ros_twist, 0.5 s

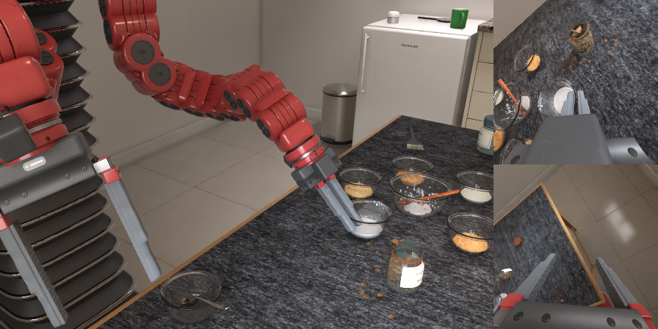R 683 -357 1007, 43 6 -90, -53 -79 -30, 80. L 688 165 821, 63 10 -77, -27 -90 -34, 7. Camera 1006 -560 1296, -55 72 -42, 79 61 -1

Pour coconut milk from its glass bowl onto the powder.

right_twist: {linear: {x: 0.000, y: 0.000, z: 0.000}, angular: {x: 0.00, y: 0.00, z: 0.00}}
right_gripper: {position: 0.080}
left_twist: {linear: {x: 0.001, y: 0.000, z: -0.002}, angular: {x: 0.00, y: 0.01, z: 0.00}}
left_gripper: {position: 0.030}
